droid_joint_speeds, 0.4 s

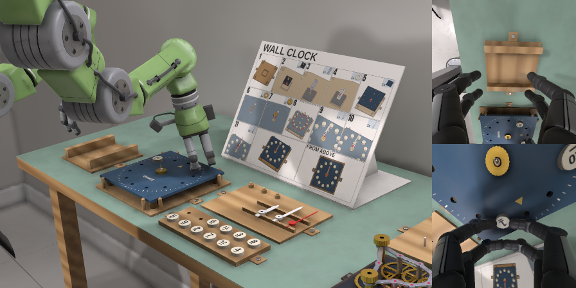R joints -28 15 15 64 137 108 115, 533 0 30, 15 -9 -98, 53 85 0, 18, tips 19 -18 130, 18 16 130, -18 5 127, -18 -7 128. L joints 17 4 4 107 115 153 -82, 426 306 93, 0 0 -100, 100 0 0, 80, tips 18 48 147, 18 -48 147, -18 -48 146, -18 48 146. Torso joints 820. Base. Camera -297 -1075 588, 59 73 -35, 76 -65 -6

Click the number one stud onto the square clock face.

[0.00, -0.08, 0.12, 0.11, -0.10, 0.20, -0.13, 0.77, 0.000, -0.013, 0.000, 0.000, 0.017, 0.001, 0.000, 0.029, 0.004, 0.000, -0.028, 0.004, 0.00, -0.01, 0.00, 0.01, 0.01, -0.01, 0.00, 0.36, 0.000, 0.000, 0.000, 0.000, 0.000, 0.000, 0.000, 0.000, 0.000, 0.000, 0.000, 0.000, 0.002, 0.000, 0.000, 0.000]
